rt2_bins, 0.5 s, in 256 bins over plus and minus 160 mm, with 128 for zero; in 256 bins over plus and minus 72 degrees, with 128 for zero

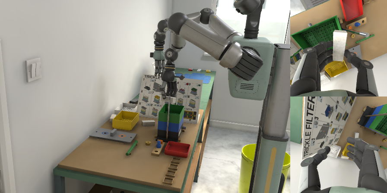R 574 -341 330, -1 -1 -100, -45 89 0, 44, tips 0 -32 145, 23 30 147, 0 30 147, -23 30 147. L 451 -56 262, 1 19 -98, 43 89 18, 24, tips 0 21 144, 23 -20 146, 0 -20 146, -23 -20 146. Base. Camera 151 1503 739, 25 -92 -29, -96 -28 4

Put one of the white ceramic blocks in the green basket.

0 128 128 128 128 128 128 165 128 128 128 128 128 128 128 128 128 128 128 128 117 129 100 131 120 162 237 128 128 128 128 128 128 128 128 128 128 128 128 128 128 128
